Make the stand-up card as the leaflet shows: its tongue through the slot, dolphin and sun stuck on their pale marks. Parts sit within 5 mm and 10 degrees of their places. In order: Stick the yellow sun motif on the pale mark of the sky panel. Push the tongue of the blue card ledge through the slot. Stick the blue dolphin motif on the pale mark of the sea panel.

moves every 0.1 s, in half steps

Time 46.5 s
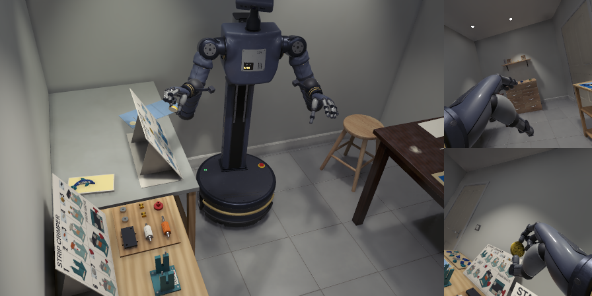C538 R459715591474544414462413467019t517523607i517569608m506545565r490542558l478541552e465779689 L616735620490560421456569558096t515512623i521394624m504394625r487393622l472396602e637780724

B463500499
B470500499
B477500499
B484500499
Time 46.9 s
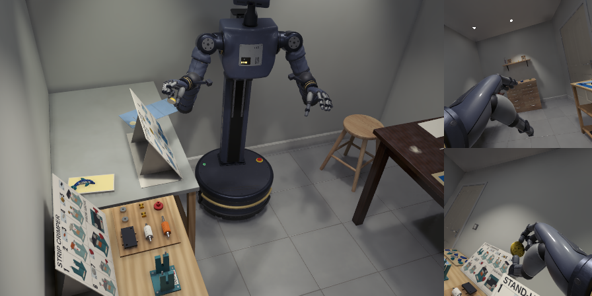C538 R456715605474544414462413467019t517523607i517569608m506545565r490542558l478541552e463779702 L614735633489560421457569558096t515512623i521394624m504394625r487393622l472396602e635780737

B491500500
B497500498
B499500493
B499500483
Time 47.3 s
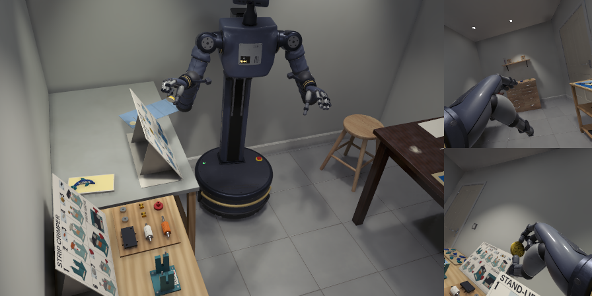C538 R455715608473544414462413468019t517523607i517569608m506545565r490542558l478541552e462779705 L612736634489560421457569558096t515512623i521394624m504394625r487393622l472396602e634780739

B499500473
R496498505 L496498502 B499500463
R496500502 B498500455
B498500447
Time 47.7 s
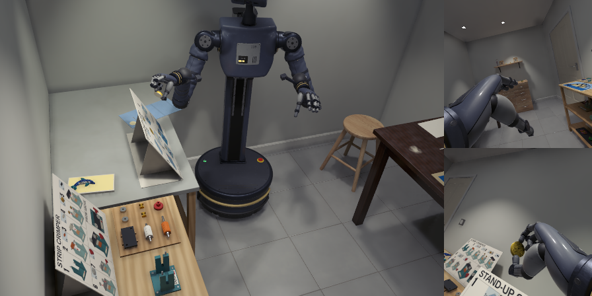C538 R438715618465544417459413472019t517523607i517569608m506545565r490542558l478541552e456779714 L598736628481560422463569562096t515512623i521394624m504394625r487393622l472396602e630780730

R499500502 B497500440
R499500502500502500500 L497498500 B497500433
R498500503 B497501428
B496501423
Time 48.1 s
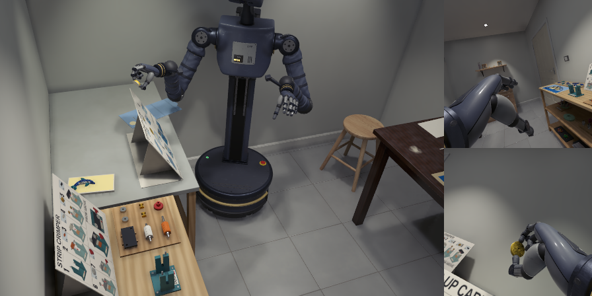C538 R411715642449544426454413480019t517523607i517569608m506545565r490542558l478541552e447779732 L569735621466560427476569568096t515512623i521394624m504394625r487393622l472396602e621780714

B496501420
B496501418
B496501417
L500500500 B496501417
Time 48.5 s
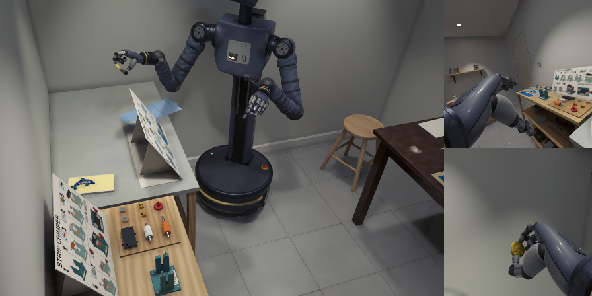C538 R384715678433544440451413492019t517523607i517569608m506545565r490542558l478541552e441779758 L533736620450560438493569572096t515512623i521394624m504394625r487393622l472396602e605780698

B496501419
B497501421
B497501425
B497501429
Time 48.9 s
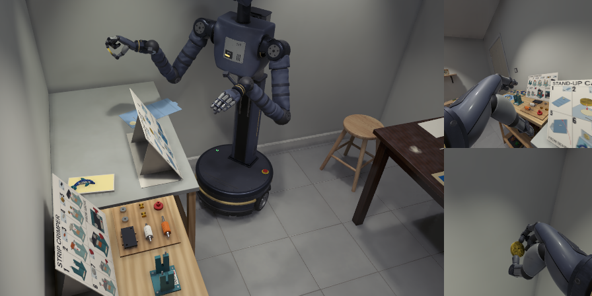C538 R367715719421544458450413504019t517523607i517569608m506545565r490542558l478541552e441779783 L498736627437560451510569572096t515512623i521394624m504394625r487393622l472396602e587780686

B497501435
B497501441
L503500500 B498501448
R501498498 B498501456
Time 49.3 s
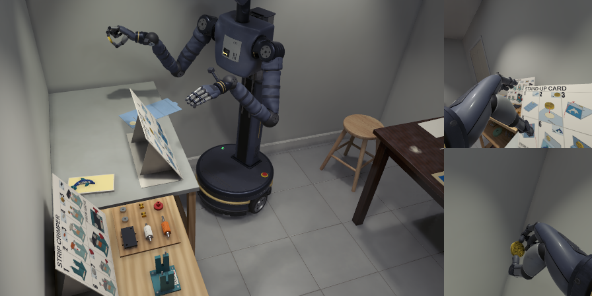C538 R361715752414544473452413513019t517523607i517569608m506545565r490542558l478541552e445779801 L474736638429560463523569569096t515512623i521394624m504394625r487393622l472396602e571780680

R501500496 B499501465
Re496498505 L501500498 B499500475
B500500484
R500498497 L504500498
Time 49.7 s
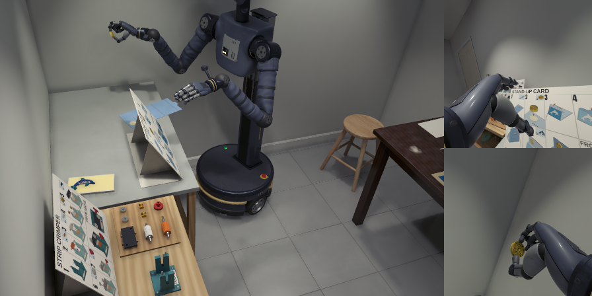C538 R360715766412544480453413517019t517523607i517569608m506545565r490542558l478541552e447779810 L463736644426560469528569567096t515512623i521394624m504394625r487393622l472396602e564780679

hold
hold
R503500500
hold
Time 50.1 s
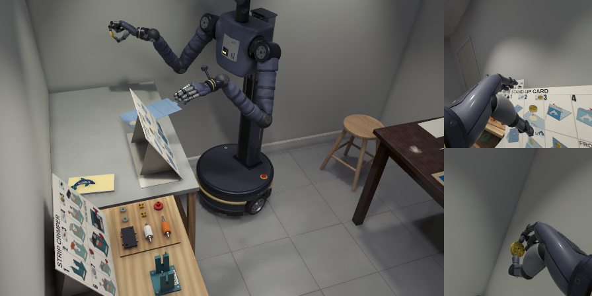C538 R360715766412544480453413517019t517523607i517569608m506545565r490542558l478541552e447779810 L463736644426560469528569567096t515512623i521394624m504394625r487393622l472396602e564780678

hold
hold
hold
Li499500500m500507500r500502500
Li497500500m500533494r500520501l501508504
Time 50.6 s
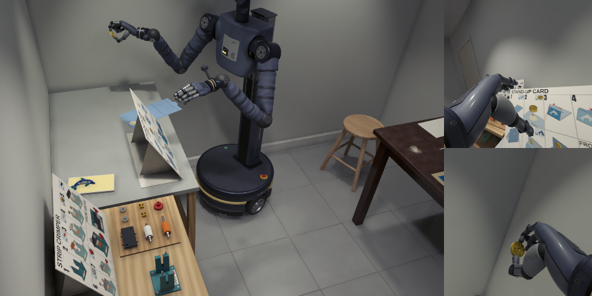C538 R360715766412544480453413517019t517523607i517569608m506545565r490542558l478541552e447779810 L464736644426560469528569567096t515512623i520394624m504399625r487395622l472396602e564780678

Li495500500m501555473r501552487l503537506
Li495500500m502550457r502561457l507561486
Lm502526462r502540448l506552460
Lr502513462l504525456
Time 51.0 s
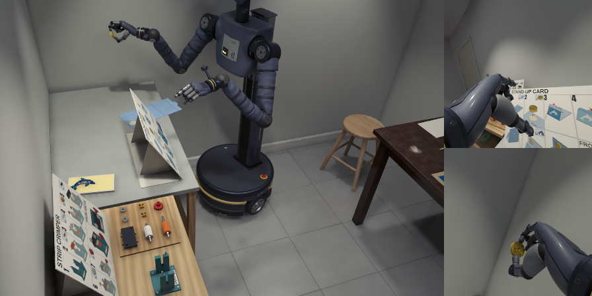C538 R360715766412544480453413517019t517523607i517569608m506545565r490542558l478541552e447779810 L464736644426560469528569567072t515512623i515395624m506456582r489460575l479461578e564780678

Lm500502493r501501488l500503475
Lm500500494r500500498l500500492
Lt500499500i500502501r500500497l500499495
R506506485504500495500 L500508510499504504500t500491502i500515502
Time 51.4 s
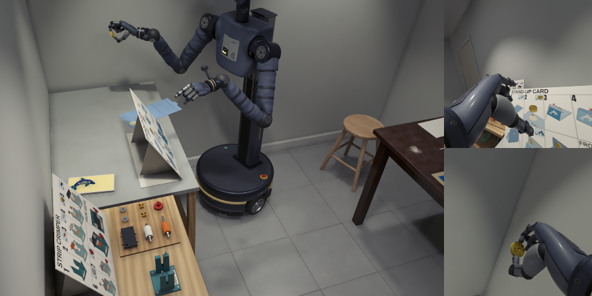C538 R360715766413544480453414517019t517523607i517569608m506545565r490542558l478541552e447779810 L463736644426560469528569566070t515511623i515396624m506456574r490460567l478461561e564780678

R516518462510498487500 L501518526498510513500t500487501i500517501
R526528439514498481500 L503530542497516520500t500485501i500513500
R532536421519496474500 L502538554495520526500t500489500i500510500
R536540412522496471500 L503542560495522529500t500489500i500513500
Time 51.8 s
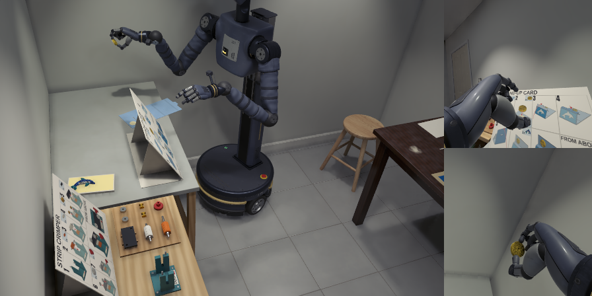C538 R366722752421559485440420505019t517523607i517569608m506545565r490542558l478541552e446778802 L463742654414546478525575561043t515494625i515416626m506456574r490460566l478461560e573785689

R535542411523496470500e488486436 L501544561494522531500t500488500i500512500
R535544411523496470500e490482434 L498542562494524531500t500489500i500512500
R535542411522494471500e491480436 L498544562494524531500t500490500i500512500
R534546413522492471500e483474452 L498544562494524531500t500491500i500511500
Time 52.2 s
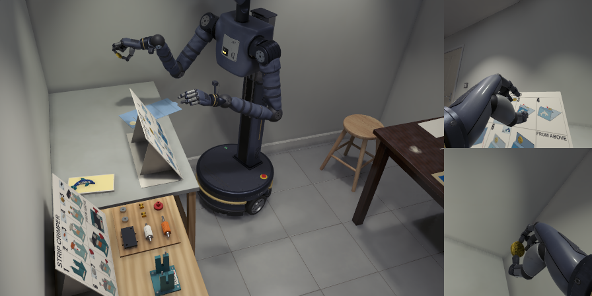C538 R375732734435576494425435491019t517523607i517569608m506545565r490542558l478541552e445774788 L462750668404525491517583554022t515481625i515432626m506456574r490460566l478461560e582789707

R533552417520490470500e472470471 L500544563494524528500t500491500i500506500
R530562425517488470500e477476480 L499546564494526528500t500496500
R526568432516484472500e484482488 L497550563492528527500t500491498i501511497m500500499r500499499l501500499
R525574441512480471500e492490497 L497554563492528524500t500496500i500501500m500500501r500499500l501500500
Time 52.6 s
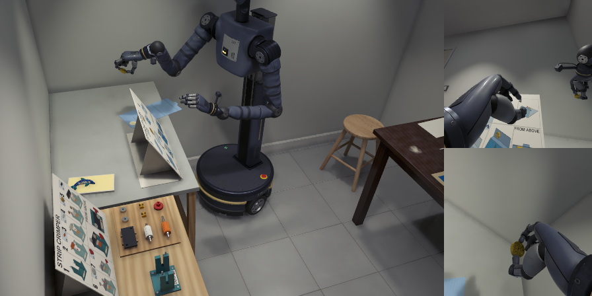C538 R382746718452588500415454475019t517523607i517569608m506545565r490542558l478541552e440769783 L462760682401506508509588547008t515472624i516441624m506456573r490460565l479461559e583790718

R520580450509478472500e503502500 L497558563491530521500t500493498i501506498m500501500
R518584456508476473500 L496562565490532520500t501485496i502512496m500500497r500500498l500500498
R517586460505474474500 L494564564487534518500t500500501i500496501m500501500r500500501l500501500e483502460
R516586462504472475500e512514511 L494566561486534515500m500500501r500500501e480500447
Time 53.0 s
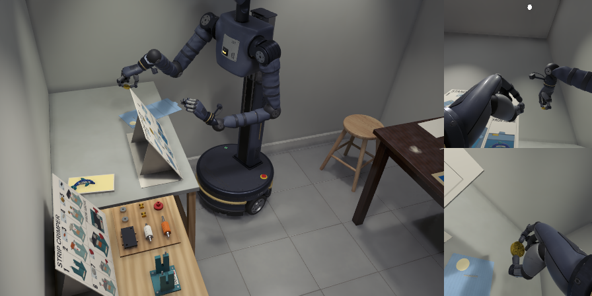C538 R387765709471596498414473458019t517523607i517569608m506545565r490542558l478541552e442771783 L461773697405494531506593537000t516465623i516443624m506457573r490460565l479461559e581790715

R515586464504472475500e498504519 L495570559486534509500t499507502i498490503l500500501
R515584466504474475500e492500517 L494572561484534508500
R515584466504476475500e500502507 L491572561484534508500
R513584467503476477500 L491570561486534509500
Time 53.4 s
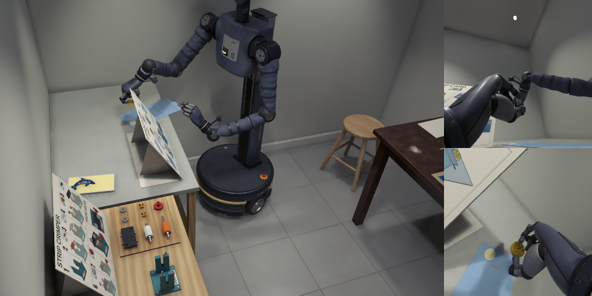C538 R391783702489599498420490441019t517523607i517569608m506545565r490542558l478541552e442772785 L460788711416493553508596526007t515469624i515437626m506457574r490460566l479461559e573791707

R511580468503478480500 L493570560484536508500
R510574477502484484500 L493572560484536508500
R508566483500488490500 L493570560484534508500
R503558492499494494500 L495560554485528506500
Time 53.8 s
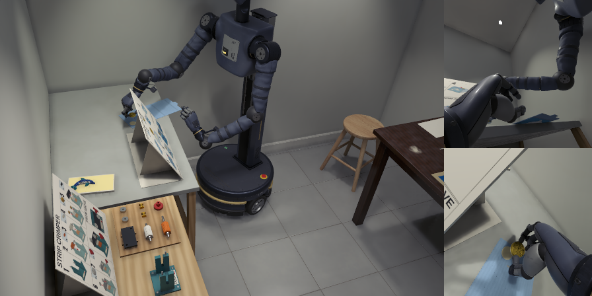C538 R393799697499600499427499432019t517523607i517569608m506545565r490542558l478541552e444773784 L459803724432495573506599513007t515469624i515437626m506457574r490460566l479461559e556790703

R501546498e503504510 L494546541489522504500
R502530501500500500500e496500512 L496530525493516502500
R502516501 L499514512496508502500
R500506500 L499504504497502500500
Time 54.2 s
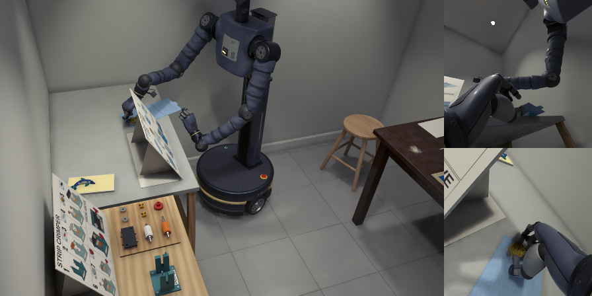C538 R393805697500600500427500432019t517523607i517569608m506545565r490542558l478541552e444773786 L458809729439496579505600508007t515469624i515437626m506457574r490460566l479461559e545787703

hold
hold
hold
R498514499 L489500514
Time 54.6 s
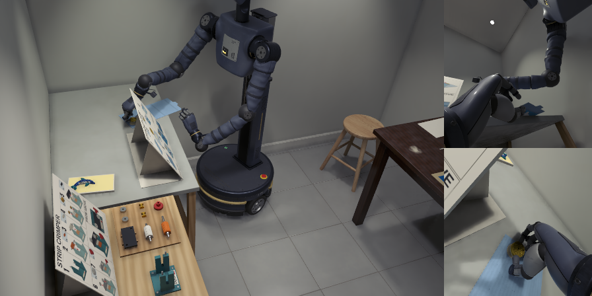C538 R393805697500600499427499432019t517523607i517569608m506545565r490542558l478541552e444773786 L458809729439497579505600508007t515469624i515437626m506457574r490460566l479461559e545787702

R498528499 L477498527
R498528499 L471498535
R499520502 L476498532
R500510500 L486498519
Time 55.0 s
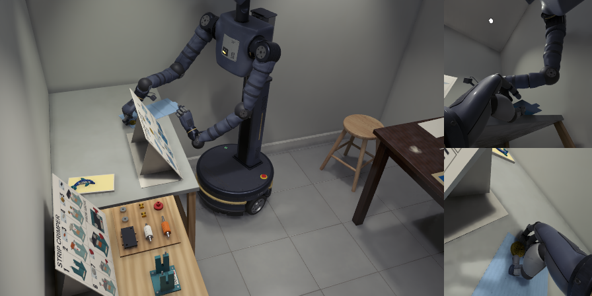C538 R393809697500600499427499432019t517523606i517569608m506545565r490542558l478541552e445774786 L453808736439497579505600508007t515469624i515437626m506457574r490460566l479461559e540787706

hold
hold
L498500499
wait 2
Rt500501500 Lt500496500i501505500
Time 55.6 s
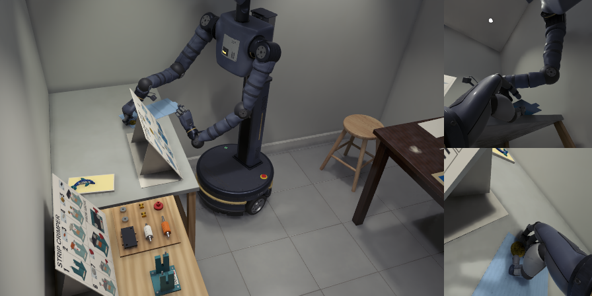C538 R393809697500600499427499432019t517523606i517569608m506545565r490542558l478541552e445774786 L452808736439497579505600508007t515469624i515437626m506457574r490460566l479461559e540787706

R500504500i500498499 Lt500495500i501506500
R500502500t500499500i500501500 Lt500495500i501507500
Rt500498500i500502500 Lt500496500i500506500
R500500500t500496500i500503500 Lt500496500i501506499
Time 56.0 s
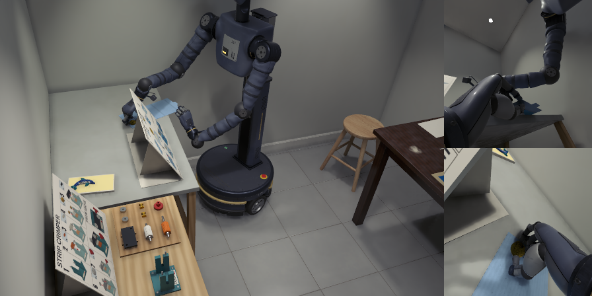C538 R393809697500600499427499432021t517522606i517571608m506545565r490542558l478541552e445774786 L452808736439497579505600508000t515464624i516444626m506457574r490460566l479461559e540787706

R500494500t498495500i499504500 Lt500496500i501505499
R502468501t498493502i498509501m500499504r500498503l500498502 Lt500496500
R499442502t499495502m500499507r500497504l501498503 Lt500498499
R500434500i499504501m500499507r500499506l501498503 Lt501495498i501507498m500500498r500500498l500500499
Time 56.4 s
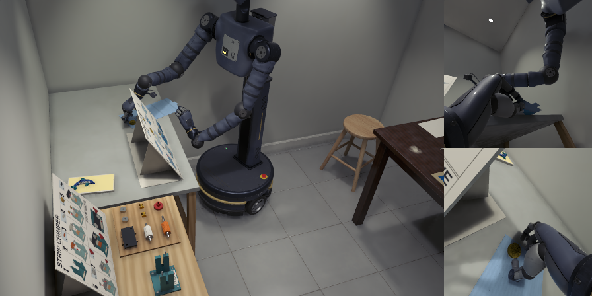C538 R393803697500600499427499432031t515515608i516579609m506544569r490540560l478539554e444773785 L452808736439497579505600508000t515461625i517447626m506457574r490460566l479461559e540787706

R500444500m500500505l501499503 Lt501491496i502511495m500500497r500500497l501500497
R500466500r500501503l500500502 Lt501490496i502511495m500500497
R500486500r500500502l500500502 Lt501489496m500500497r500500497l501500497
Rm500500501r500500502l500500502 Lm500500497r500500497
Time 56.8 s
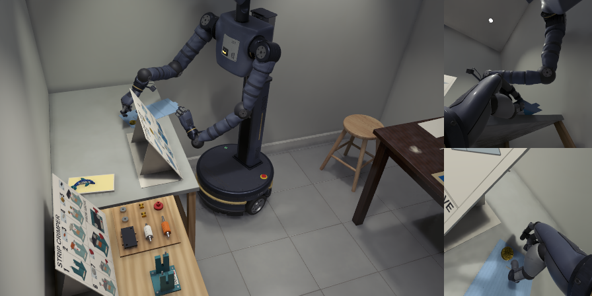C538 R393796697500600499427499432033t515514608i515579609m506544574r490540565l479539557e442771784 L452808736439497579505600508000t515461624i518449625m506456570r490460563l479461556e540787706

R500498500 Lt501490497m500500497l500500498
Lm500500497r500500497l500500498
hold
Lm500500497r500500497l500499498
Re514508488
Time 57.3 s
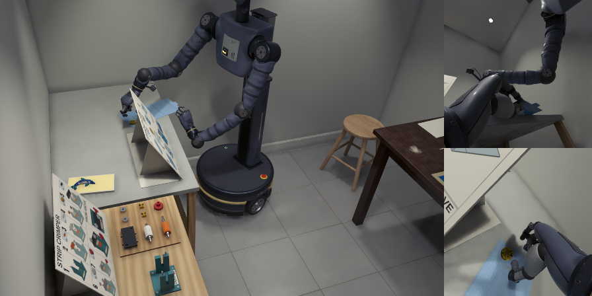C538 R393795697500600499427499432032t515514608i515579609m506544574r490540566l479539559e442771784 L452808736439497579505600508000t515460624i518449625m506456565r491460558l479460553e540787706

Re531516476
Re541518469 Lm500499498r499499499l500499499
R501500498e544516465
Re531510473
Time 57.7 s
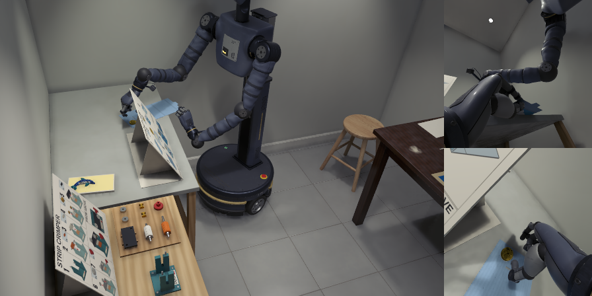C538 R393795697500600499427499432032t515514608i515579609m506544574r490540566l479539559e449774778 L452808736439497579505600508000t515460624i518449625m506455563r490459557l478459552e540786706

Lr500499499l500499499
hold
hold
Rt501501500i500501500 Lr500498499
Rt517509503i500509503m500500508r500500502l500500501
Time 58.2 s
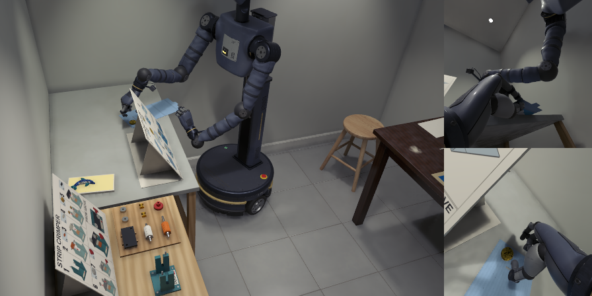C538 R393795697500600499427500432032t515514608i515580609m506544574r490540566l479539559e451775777 L452808736439497579505600508000t515460624i518449625m506455563r490458556l478458551e540787706

Rt541528501i502531506m498514535r499501521l500500508
Rt551548488i504551495m497559550r496531550l496510532
Rt536562473i508546488m498602521r493584542l486547543
Rt505562464i508527486m501588493r493600506l478575521
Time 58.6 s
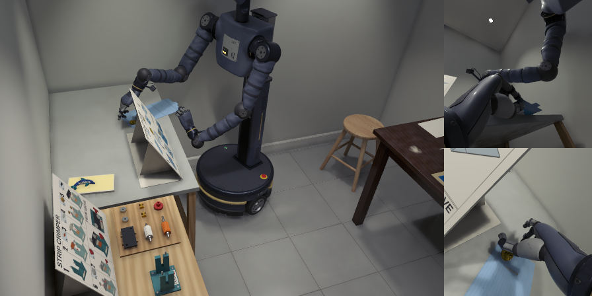C538 R393795697500600499427500432041t571561600i520630607m503603627r486574619l474551595e451775777 L452808736439497579505600508000t515460624i518449625m506455563r490457556l478458551e540787706

Rt487543474i507511491r497565485l483569493
R502500501t484521488i504506494m501511491l496535485
Rt490507498m500507493r500508492l501510492
R499500504500498500500t494502500l502506494 L500500503
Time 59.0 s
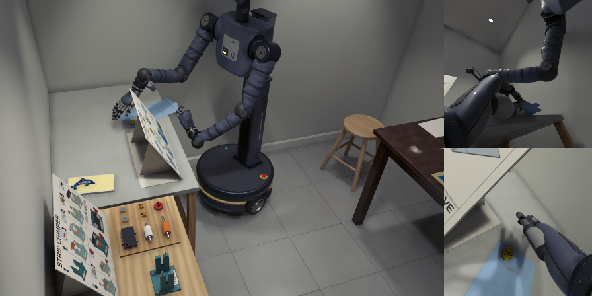C538 R393795697500600499427499432028t559603574i526643597m505650606r483640602l459618590e451775777 L452808736439497579505600508000t515460624i518449625m506455563r490457556l478458551e540787706

R496500515501488498500e480498523 L500500507500496500500
R492500527503478500500e462492547 L499500514500492500500
R488500539503468500500r500501499e457488557 L500500517500490500500
R488502546504464498500e463490555 L498500519500490500500
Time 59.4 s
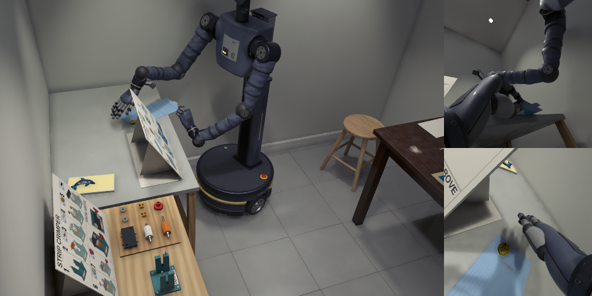C538 R391795702500600501437501422029t555604574i527643597m504653602r482645598l460623585e445774785 L452808738435497576505600508000t515460624i518449625m506455563r490457556l478458551e542788708

R487504548504462498500 L497500518500492500500e514506505
R488502546504462498500 L498500516500492500500e512504504
R488502546504462498500 L499500514500492500500e511504508
R488502546504462498500 L501500516500492500500
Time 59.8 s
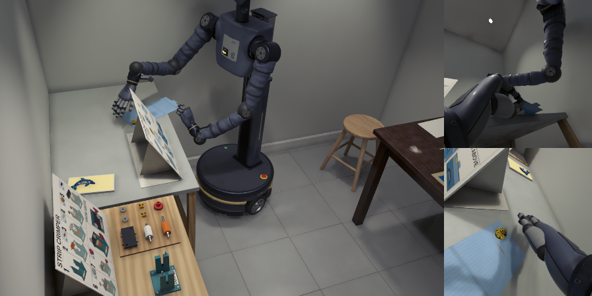C538 R389796712500600505462504408029t555604574i527643597m504653602r482645597l460623585e439772794 L451808742431497572504600509000t515460624i518449625m506455563r490457556l478458551e545789710

R487502548504462498500 Lt502490497i501510497
R487502548504462498500
R488502546504462498500
R488502546507462498500
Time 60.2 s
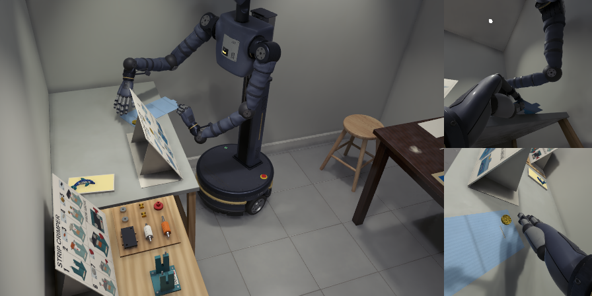C538 R386797722499600508489507401029t555604574i527643597m504653602r482645597l460623585e434768801 L451808743429497570504600509000t516461624i517449625m506455563r490457556l478458551e546789711

R487502548506462499500 L500500500
R489502547504462498500
R489506547504462498500
R489516542504466498500
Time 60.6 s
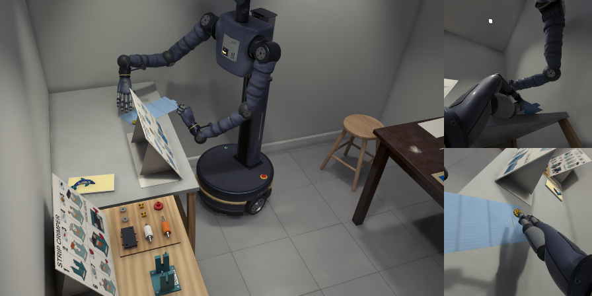C538 R383797732497599511518511402029t555604574i527643597m504653602r482645597l460623585e430764805 L451808743429497570504600509000t516461624i517449625m506455563r490457556l478458551e546789711

R491544528504478498500
R496564515503490500500
R500560507
R499542504
